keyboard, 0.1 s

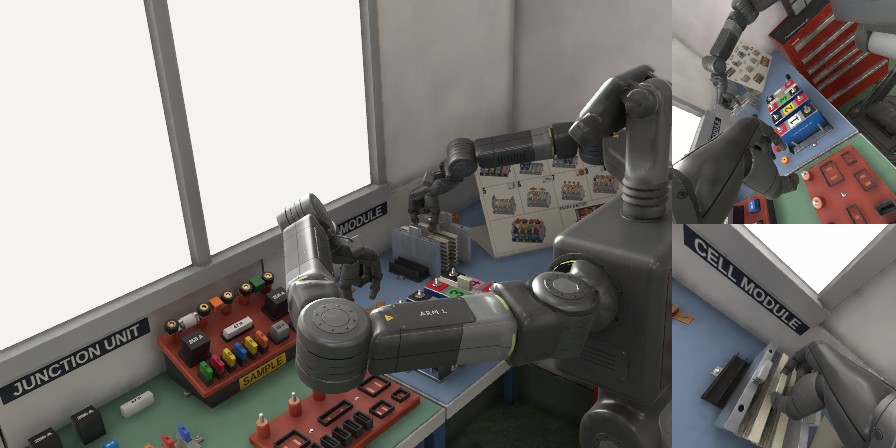R 162 764 1632, 0 100 0, -70 0 71, 15, tips 15 26 124, 15 68 125, 7 44 64, -10 40 58, -21 41 52. L -5 672 1137, 0 100 0, -71 0 -70, 24, tips 15 -19 124, 15 -74 126, 6 -43 74, -10 -40 66, -22 -39 59. Base. Camera 1724, -3 41 91, 100 8 0

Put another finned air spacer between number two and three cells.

R> r17 s1 x15 middle 0 1 -1 little 0 1 -1
